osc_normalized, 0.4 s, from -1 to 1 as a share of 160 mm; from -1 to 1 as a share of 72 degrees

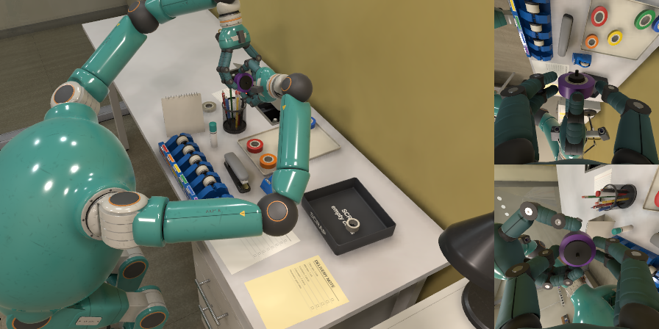R 535 29 296, -11 91 -40, 2 -40 -91, 46, tips 0 -32 145, 12 31 146, -12 32 146. L 533 38 299, 2 -39 -92, 99 12 -3, 57, tips 0 37 145, 12 -37 147, -12 -36 147. Base. Camera 35 -934 985, 34 65 -68, 88 -47 0

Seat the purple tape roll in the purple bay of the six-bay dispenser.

[0.000, 0.000, 0.000, 0.000, 0.000, 0.000, 0.42, 0.000, -0.131, 0.038, 0.000, 0.104, 0.030, 0.000, 0.104, 0.025, 0.000, 0.002, -0.001, 0.009, 0.000, 0.004, 0.47, 0.000, -0.097, -0.018, 0.000, 0.070, -0.012, 0.000, 0.075, -0.012, 0.000, 0.000, 0.000]
